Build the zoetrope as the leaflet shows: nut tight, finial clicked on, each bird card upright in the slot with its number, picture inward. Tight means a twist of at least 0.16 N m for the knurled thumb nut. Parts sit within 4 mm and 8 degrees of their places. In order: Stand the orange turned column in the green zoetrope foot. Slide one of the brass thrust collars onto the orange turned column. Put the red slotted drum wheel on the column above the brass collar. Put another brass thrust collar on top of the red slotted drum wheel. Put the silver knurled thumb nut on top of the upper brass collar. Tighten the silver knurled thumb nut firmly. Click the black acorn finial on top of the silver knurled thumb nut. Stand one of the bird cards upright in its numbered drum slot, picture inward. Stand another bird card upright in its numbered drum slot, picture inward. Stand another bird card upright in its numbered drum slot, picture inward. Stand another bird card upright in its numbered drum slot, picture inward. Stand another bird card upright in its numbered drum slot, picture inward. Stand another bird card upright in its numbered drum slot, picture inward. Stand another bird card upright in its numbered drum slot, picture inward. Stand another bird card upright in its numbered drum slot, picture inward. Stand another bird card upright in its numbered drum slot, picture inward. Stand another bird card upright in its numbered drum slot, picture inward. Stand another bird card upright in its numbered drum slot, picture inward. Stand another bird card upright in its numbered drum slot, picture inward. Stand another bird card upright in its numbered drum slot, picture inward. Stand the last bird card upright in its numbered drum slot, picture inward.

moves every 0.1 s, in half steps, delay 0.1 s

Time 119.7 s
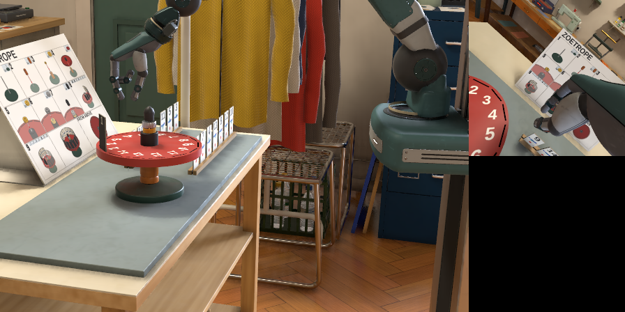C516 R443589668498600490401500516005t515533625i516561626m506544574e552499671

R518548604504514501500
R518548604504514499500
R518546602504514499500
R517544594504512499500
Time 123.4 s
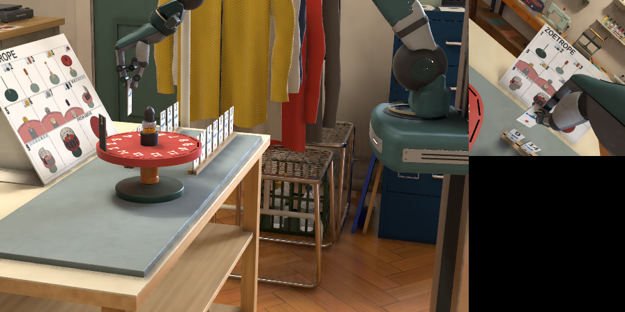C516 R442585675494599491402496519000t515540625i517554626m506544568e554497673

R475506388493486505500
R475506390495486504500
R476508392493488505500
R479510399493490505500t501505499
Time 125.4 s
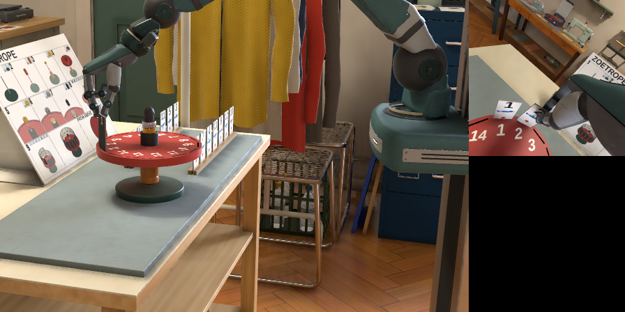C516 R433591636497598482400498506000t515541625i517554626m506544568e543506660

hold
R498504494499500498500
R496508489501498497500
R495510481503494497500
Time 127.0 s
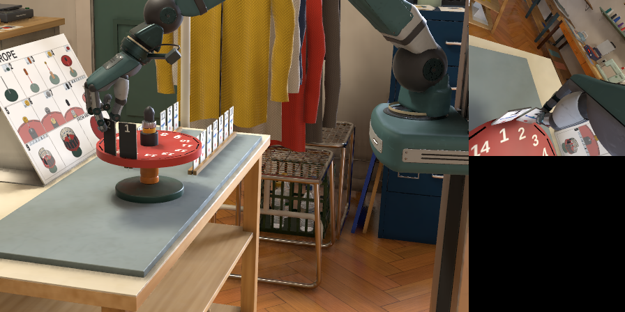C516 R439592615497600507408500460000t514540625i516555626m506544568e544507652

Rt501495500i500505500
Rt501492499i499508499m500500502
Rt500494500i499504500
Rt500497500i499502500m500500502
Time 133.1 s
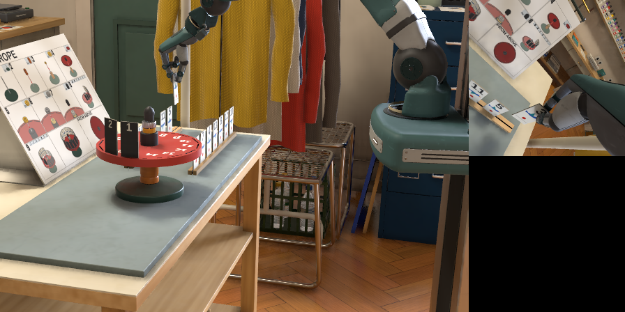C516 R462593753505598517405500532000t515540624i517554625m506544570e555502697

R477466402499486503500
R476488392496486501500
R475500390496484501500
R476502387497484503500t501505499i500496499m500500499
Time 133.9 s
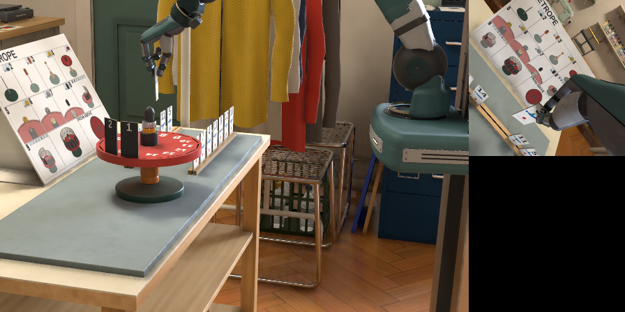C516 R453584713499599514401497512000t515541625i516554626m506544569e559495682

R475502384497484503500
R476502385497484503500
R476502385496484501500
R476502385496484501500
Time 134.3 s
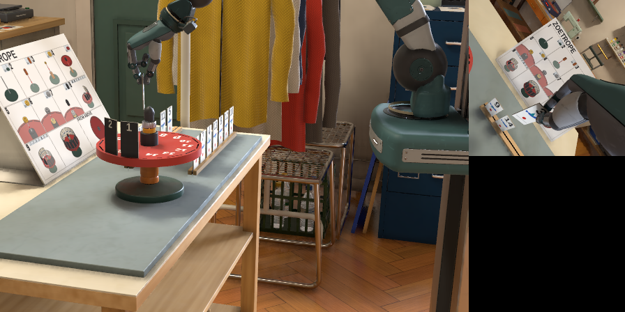C516 R447585690495599512400495500000t515541625i516554626m506544569e557495676

R476502385495484504500
R476502385495484504500
R476502385496484501500
R476504385496484501500
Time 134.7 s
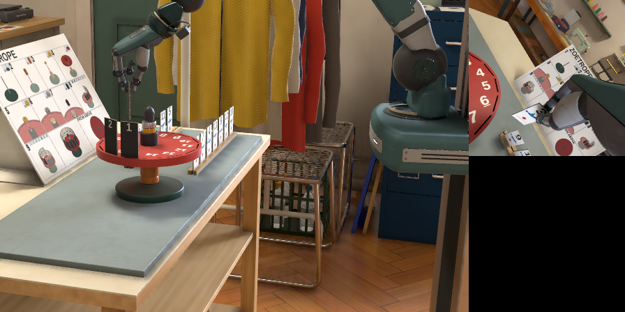C516 R441585664492599508401493487000t515541625i516554626m506544569e553498668

R478506385494486502500
R478506387494486502500
R477508389496486501500
R478508397496488501500
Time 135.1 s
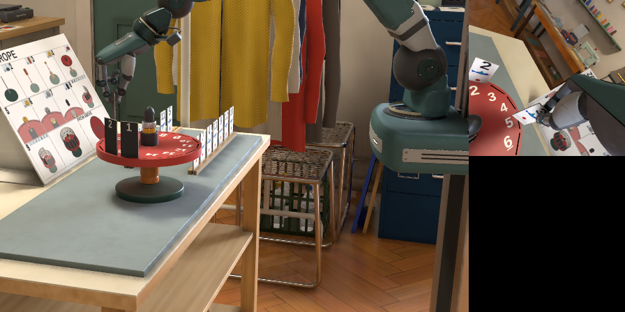C516 R436586642491599505403492477000t515541625i516554626m506544569e547502661

R483506419496492501500
R491502446496494501500
R496500472
hold
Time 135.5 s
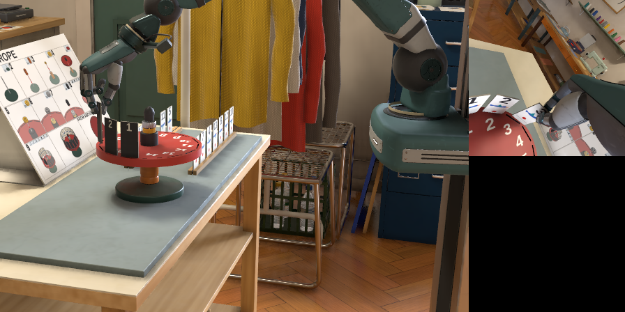C516 R433587628491600502404492472000t515541625i516554626m506544569e545505657

hold
hold
R504504501501498497500
R507510502
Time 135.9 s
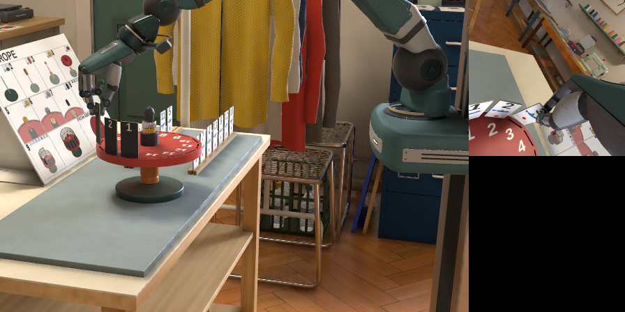C516 R433587627490600502404491472000t515541625i516554626m506544569e544506656

R505514502501498497500
R501512502
R499510503
R499508503500500500500
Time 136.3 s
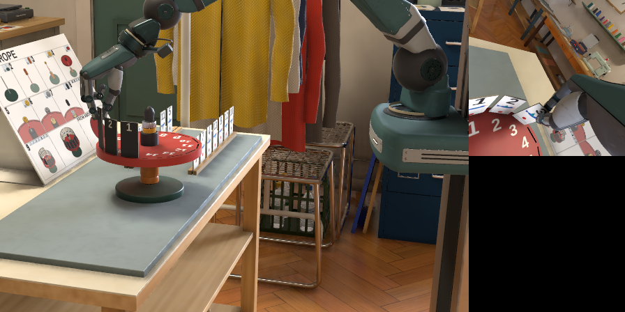C516 R433590627492600503405493471000t515541625i516554626m506544569e544506656

R501506502
hold
hold
hold
R499502496501500496500
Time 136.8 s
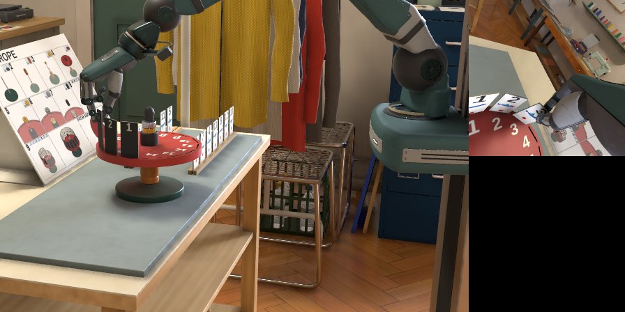C516 R433591627492600503405493471000t515541625i516554626m506544569e543506656

R498506490501500491500
R498508484501500491500
R500508481499500492500
R503504480498500494500
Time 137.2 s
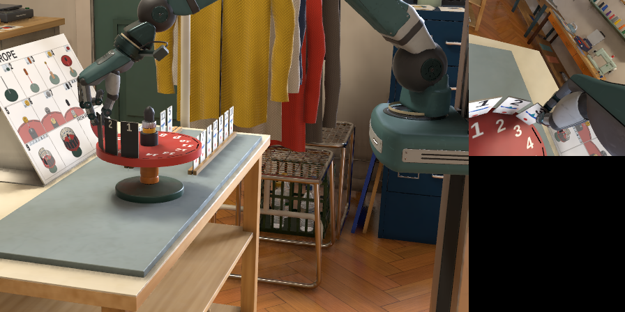C516 R433592624498600503404499471000t515541625i516554626m506544569e541509655

R506502481t501503499i501496499
R504500488t500501500i500499500
Rt500499500i500501500
R500498500t500497500i499503500
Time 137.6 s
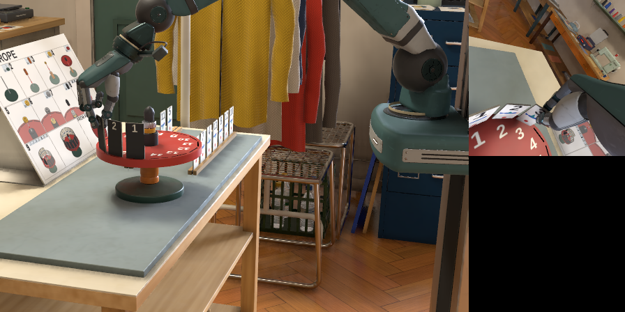C516 R434593622499600503404500471000t515540625i516555626m506544569e541509654

Rt500495500i499505500
Rt500492499i499507499m500500502
Rt500494500i499504500m500499503
Ri500502500m500499504
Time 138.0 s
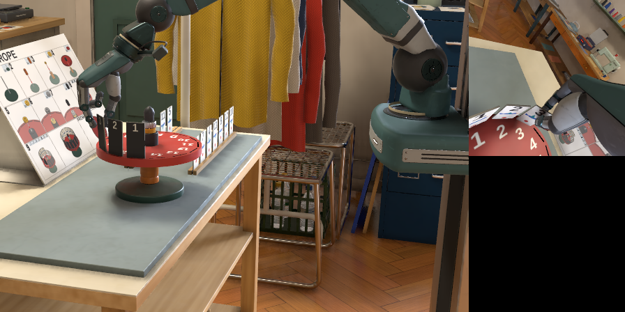C516 R434592622499600503404500471003t515534624i516560625m507544570e541509654

Rt500499500m500500502
R500498500m500500502
R500482500m500501502
R503464503
R516450522500504500500
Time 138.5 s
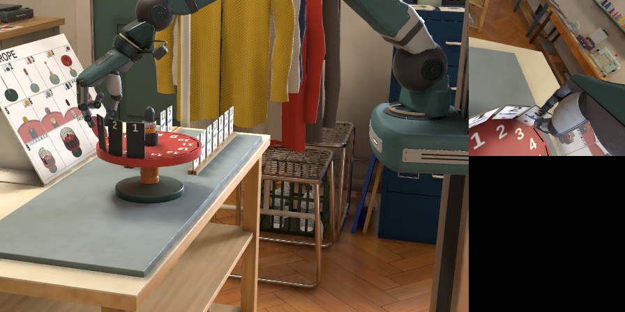C516 R434590622499600503404500471005t515532624i516561626m507543574e542508654

R531446546497508499500
R549462572497514499500
R560484589497516499500
R565498598497518499500
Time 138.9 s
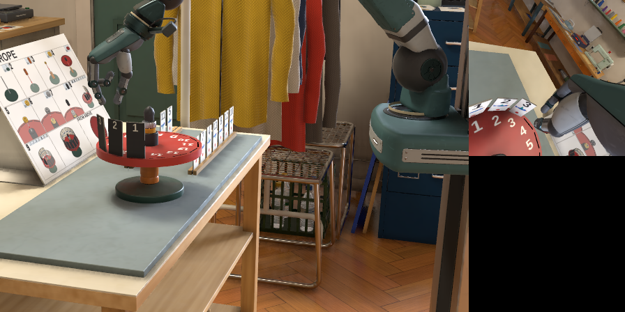C516 R440582630499600501403499476006t515532624i516561626m507544574e549501658

R566502602497520499500
R566504602497520499500
R566510602499522498500
R566522600499522496500
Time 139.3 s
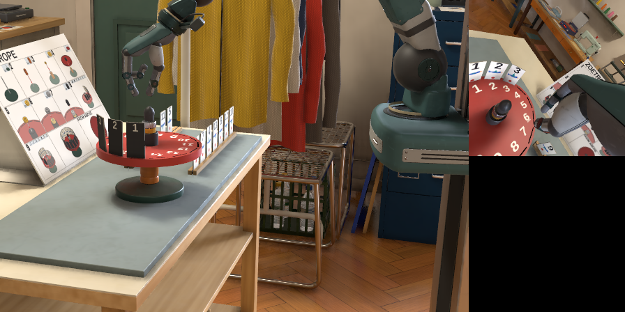C516 R454582649499600499401499490006t515532624i516561626m507544574e563493665

R563534598497522499500
R560548595497522499500
R559556592497522499500
R559560592497524499500
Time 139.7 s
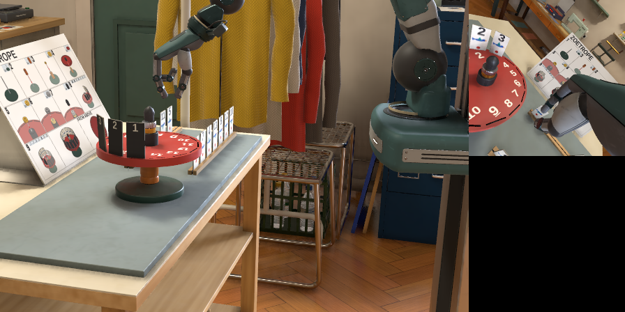C516 R467588668499600497400499506006t515532624i516561626m507544574e571489670

R559560592497524499500
R558560590499524498500
R554556585500522500500
R541544568500518500500
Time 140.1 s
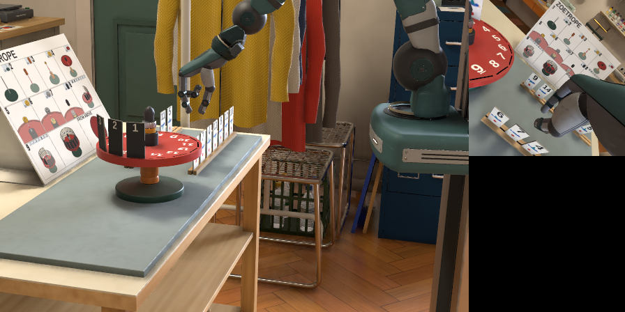C516 R481602687499600495403500525006t515532624i516561626m507544574e573489675

R530528547500514500500
R515514524
hold
hold
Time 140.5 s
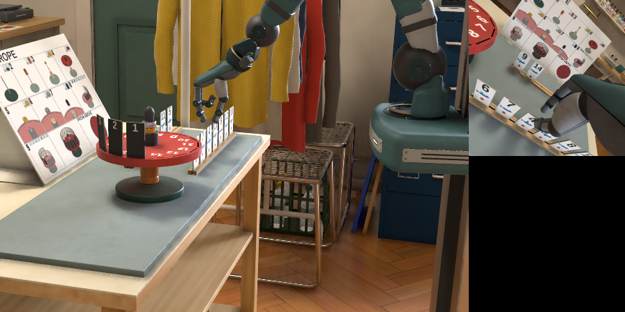C516 R486607695498600495405500532006t515532624i516561626m507544574e572489677

hold
R501500502
hold
R501500502
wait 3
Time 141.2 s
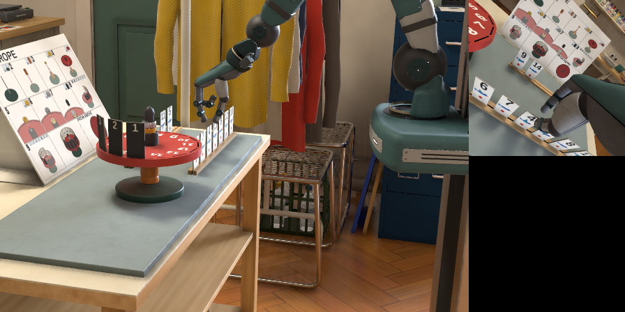C516 R486607696498600495405500532006t515532624i516561626m507544574e572489677

R500514500
R498528501
R498538501
R498534501t500505500i500494500
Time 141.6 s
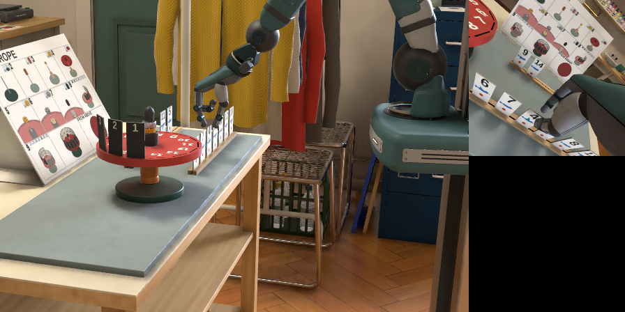C516 R486611696498600495405500532006t515532624i516561626m507544574e570490678

R500522500
R502510499i501494500
Rt500505500i501493499
Rt500504500
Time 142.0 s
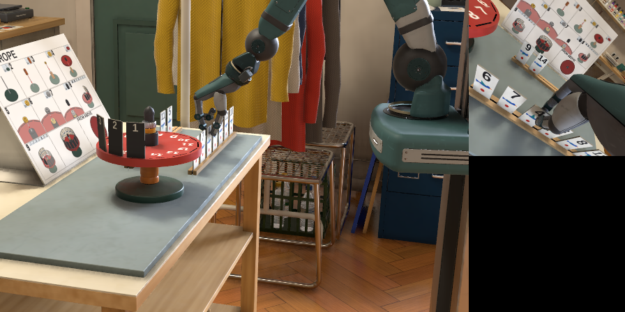C516 R486615696498600495405500532000t515537624i516555626m507544574e566492679

Rt500504500
Rt501503499m500500499
Rt501503498i501496498m500500497
Rt501505498i501494498
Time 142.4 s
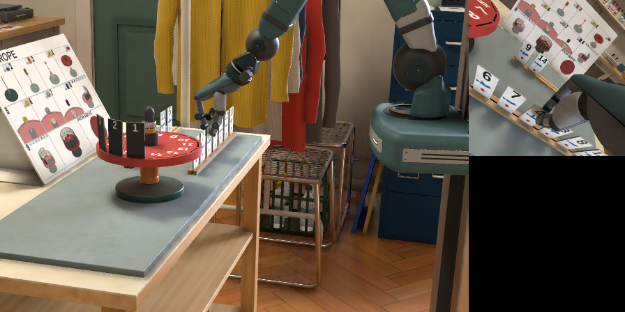C516 R486615696498600495405500532000t515539625i516553626m507544574e566492679

R498498501m500500497
R500486500t500505499m500500497
R500468500
R501440502
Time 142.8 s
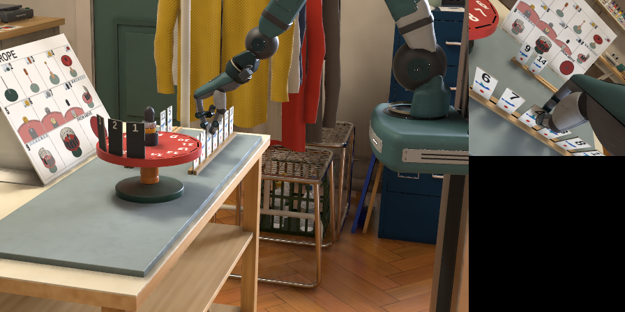C516 R486612696498600495405500532000t515539624i517552625m507544569e568491678

R498414501
R494398494
R482396485498498501500
R459414470498494501500
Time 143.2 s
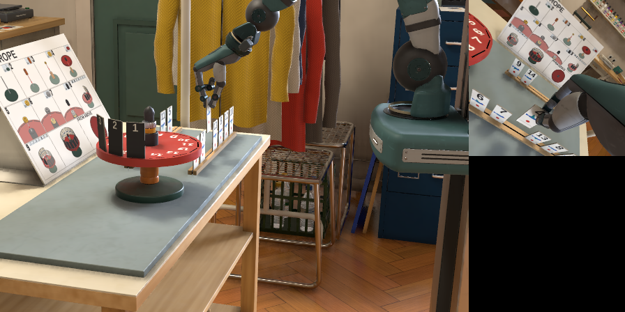C516 R485595695498600495405499532000t515539624i517552626m507544569e578487675

R435438455498490501500
R418468443499488503500
R410490434498486505500
R409500431498488505500
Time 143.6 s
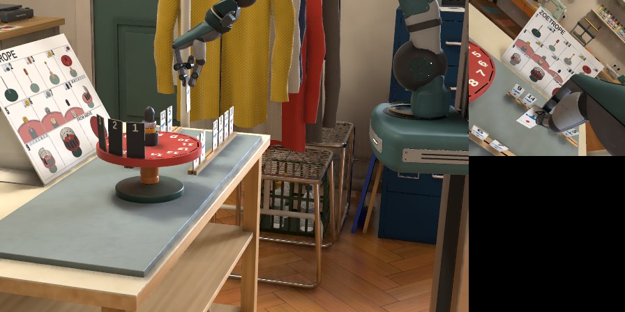C516 R471584686497600494403499525000t515539624i517552626m507544569e578487673

R409504431496488506500
R408504429496490506500
R408504429495490504500
R410504428495492504500
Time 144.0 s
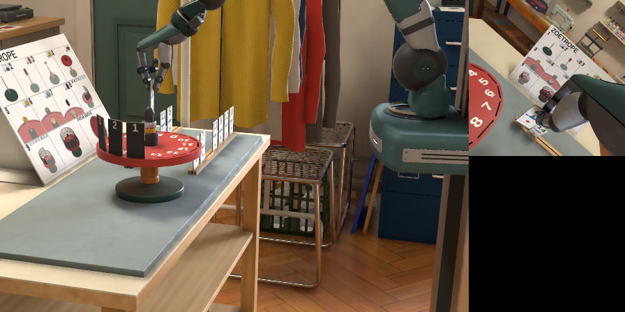C516 R452584672495600491402497517000t515539624i517552626m507544569e564492672

R410504428496492506500
R415504424496492506500
R421502418496490506500
R433502409496490506500
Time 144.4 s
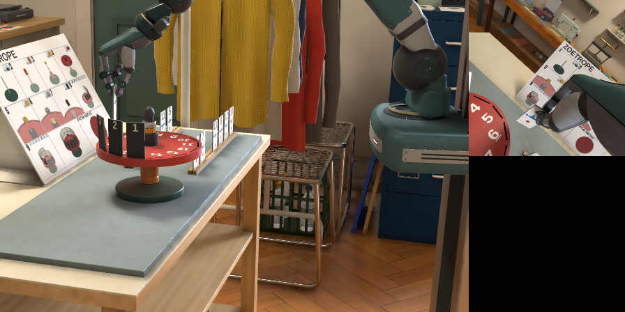C516 R434585658494599488401495511000t515539624i517552626m507544569e550500668

R449502406496490506500
R481508407496490506500
R513512419495492504500
R535510449495496504500
